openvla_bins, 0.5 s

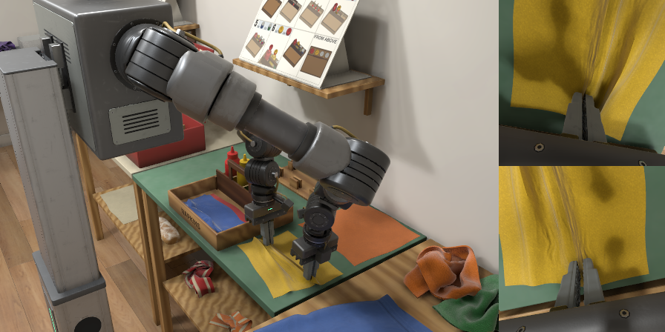R 155 275 1297, -6 82 56, 84 -26 47, 7. L 54 211 1439, 9 93 34, -84 26 -47, 3. Base. Camera 842, -3 -90 -44

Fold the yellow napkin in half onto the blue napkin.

128 115 122 128 128 128 1 127 115 121 128 128 128 9 128 128 128
